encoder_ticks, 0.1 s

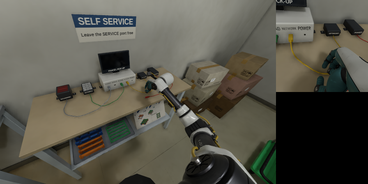R joints 23 50 96 45 -68 51, 564 -476 48, 23 38 -90, 81 -59 -4, 11, tips 17 29 106, 18 66 108, 7 44 74, -10 40 66, -22 39 60. Torso joints 244. Base. Head -35 35. Camera 125 -56 548, 59 -47 -66, -57 -82 7
2307,2619,3141,2557,1279,2625,11,17,29,106,18,66,108,7,44,74,-10,40,66,-22,39,60,244,0,0,2048,1646,2446

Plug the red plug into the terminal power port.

2254,2713,3125,2725,1359,2495,11,17,28,106,18,66,108,7,44,74,-10,40,66,-21,39,59,244,0,0,2048,1647,2446
